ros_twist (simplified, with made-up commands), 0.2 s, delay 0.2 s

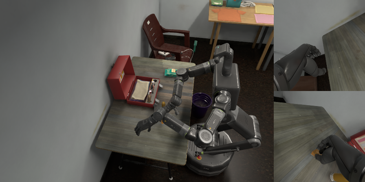R 455 218 783, 0 0 -100, 92 39 0, 12, tips 15 32 124, 21 59 125, 3 59 125, -13 53 122, -28 55 109. L 554 469 952, 0 0 -100, -97 -26 0, 55, tips 15 -12 124, 21 -82 126, 4 -82 125, -13 -83 122, -28 -85 109. Base. Camera 335 1354 2257, 19 -68 -71, -97 -24 -4

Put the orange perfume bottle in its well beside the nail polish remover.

right_twist: {linear: {x: 0.000, y: 0.000, z: 0.168}, angular: {x: 0.00, y: 0.00, z: 0.00}}
right_gripper: {position: 0.000}
right_thumb: {thumb_x: 0.000, thumb_y: 0.000, thumb_z: 0.000}
right_index: {index_x: 0.000, index_y: 0.000, index_z: 0.000}
right_middle: {middle_x: 0.000, middle_y: 0.000, middle_z: 0.000}
right_ring: {ring_x: 0.000, ring_y: 0.000, ring_z: 0.000}
right_little: {little_x: 0.000, little_y: 0.000, little_z: 0.000}
left_twist: {linear: {x: 0.000, y: 0.000, z: 0.000}, angular: {x: 0.00, y: 0.00, z: 0.00}}
left_gripper: {position: 0.055}
left_thumb: {thumb_x: 0.000, thumb_y: 0.000, thumb_z: 0.000}
left_index: {index_x: 0.000, index_y: 0.000, index_z: 0.000}
left_middle: {middle_x: 0.000, middle_y: 0.000, middle_z: 0.000}
left_ring: {ring_x: 0.000, ring_y: 0.000, ring_z: 0.000}
left_little: {little_x: 0.000, little_y: 0.000, little_z: 0.000}
cmd_vel: {linear: {x: 0.000, y: 0.000}, angular: {z: 0.00}}
